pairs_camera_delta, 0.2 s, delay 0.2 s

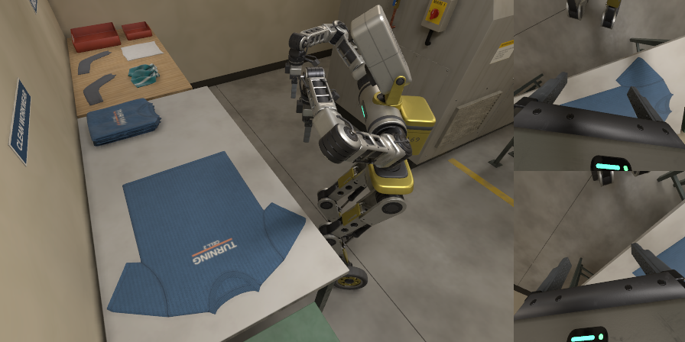R 167 -375 1323, 1 70 71, -11 71 -70, 110. L 184 -157 1085, 1 70 71, -11 71 -70, 110. Base. Camera 973, -1 -70 -71

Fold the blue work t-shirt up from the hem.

R: position x=-1 y=+1 z=+0 rotation rx=+0.1 ry=+0.1 rz=-0.1 | L: position x=-1 y=+1 z=+0 rotation rx=+0.0 ry=+0.1 rz=-0.1 | base forward=+76 left=+0 turn_left=+0.1
